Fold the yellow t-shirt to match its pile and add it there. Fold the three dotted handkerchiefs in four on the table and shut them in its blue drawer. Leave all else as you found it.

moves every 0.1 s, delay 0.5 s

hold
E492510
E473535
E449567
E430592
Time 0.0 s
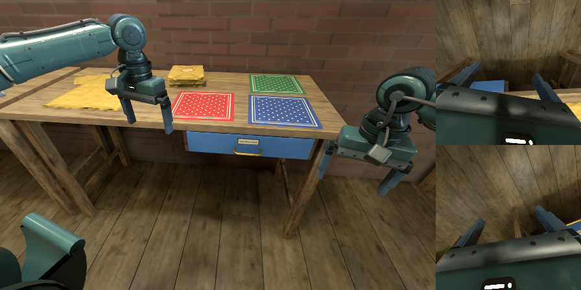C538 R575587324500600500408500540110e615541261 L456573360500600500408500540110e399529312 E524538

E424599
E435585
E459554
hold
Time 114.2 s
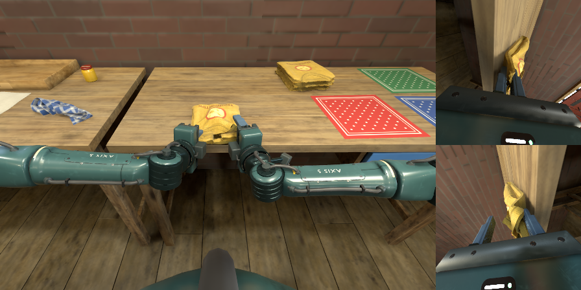C542 R514586363479512597502599488060e598566298 L487593363520534592507406533009e404559299 E500542

R500500505499500500500
R500500506498500500500
R500500507
R500500507499500499500
R500501506
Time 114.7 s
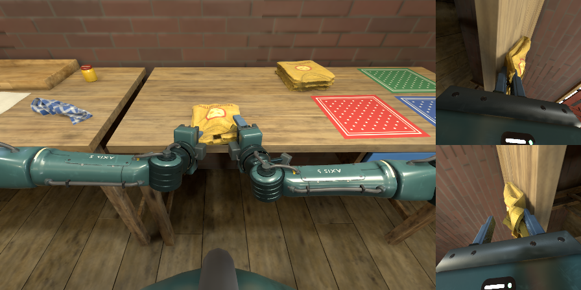C542 R514586363479512597503599488060e598566298 L487593362520534592507406533009e404560299 E500542

R500501507499500500500
R500500507498500500500
R500500506
R500500506499500500500
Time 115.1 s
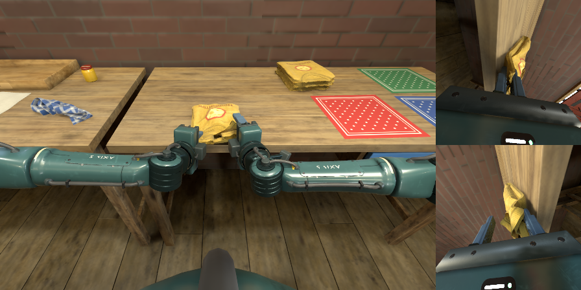C542 R514586366479514597503599486060e597565298 L487593362520534592507406533009e404560299 E500542

hold
R500500501
hold
hold
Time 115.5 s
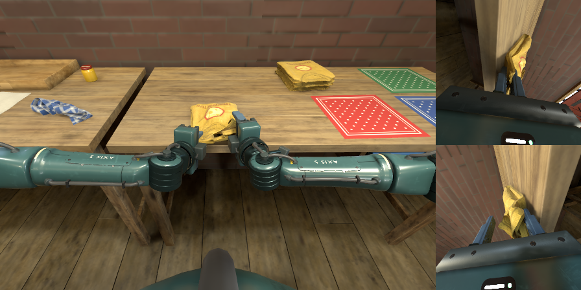C542 R514586369479516596503599484060e597564299 L487593362520534592507406533009e404560299 E500542

hold
R500502500497500499492
R500504500494500498484
R499503501493500498500
R499503501494500499488
R500504500496500499500
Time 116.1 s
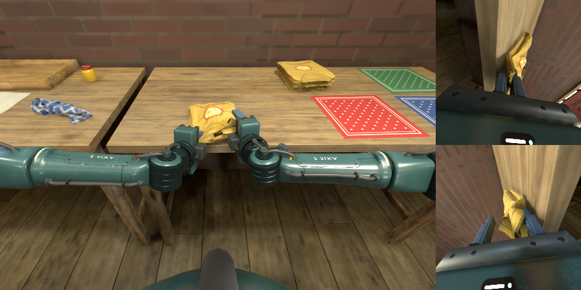C542 R514587370479517596503599483060e597564299 L487593363520534592507406533009e404560299 E500542

R501504499497500499493
R500504499
R500503499499500500494
R500503499498500500500
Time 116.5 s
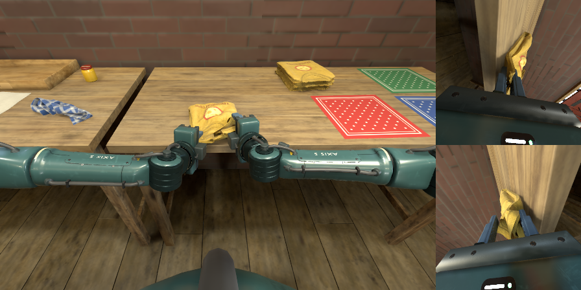C542 R513588371480525595505597475039e596562300 L487593362520534592507406533009e404560299 E500542

R501503499498500500494
R500503499
R500504499499500500493
R500504499498500499500
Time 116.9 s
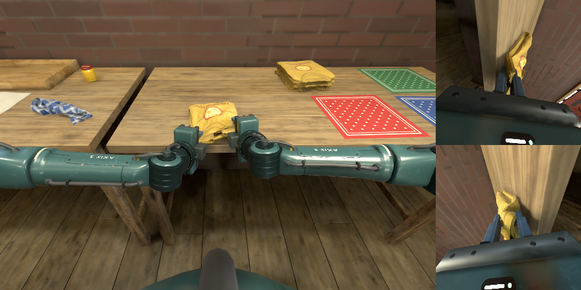C542 R514590370480529594506596472027e596562300 L487593362520534592507406533009e404560299 E500542

R501503499498500499496
R500503500
R500503500499500500495
R500504499499500500495
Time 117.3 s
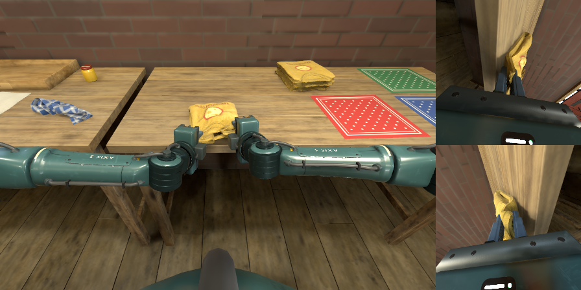C542 R514591370480531593506595469015e596562300 L487593362520534592507406533009e404560299 E500542

R501503499
R501502499
hold
hold
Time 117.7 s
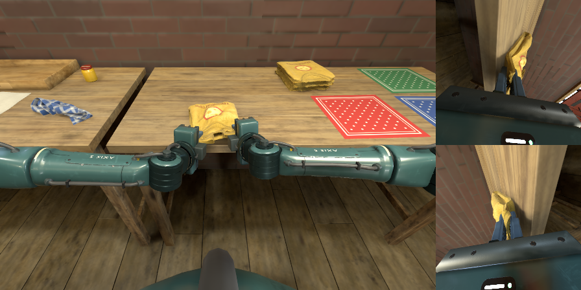C542 R514592369480533592507594467008e596562300 L487593362520534592507406533009e404560299 E500542

hold
hold
hold
R500494499498500499500 L500494500497500501500
